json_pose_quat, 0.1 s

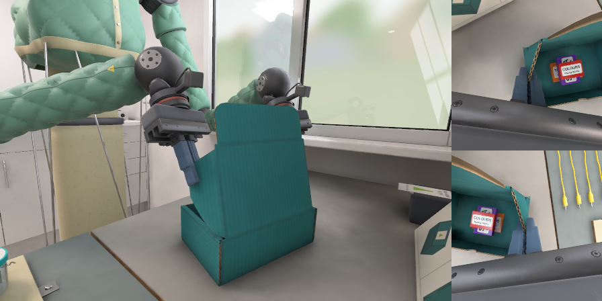R 698 -13 897, 52 1 -86, 18 -98 9, 2. L 743 230 898, 47 -20 -86, -53 -84 -10, 2. Base. Camera 988 -216 1004, -72 68 -17, 68 73 2
{"right": {"position": [0.698, -0.013, 0.897], "rotation": [0.021, 0.958, 0.102, 0.267], "gripper": 0.002}, "left": {"position": [0.743, 0.230, 0.898], "rotation": [0.028, 0.923, -0.277, 0.265], "gripper": 0.002}, "base": [0.000, 0.000, 0.000]}

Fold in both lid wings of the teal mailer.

{"right": {"position": [0.694, -0.004, 0.894], "rotation": [0.027, 0.956, 0.025, 0.289], "gripper": 0.000}, "left": {"position": [0.742, 0.224, 0.894], "rotation": [0.030, 0.933, -0.214, 0.289], "gripper": 0.000}}
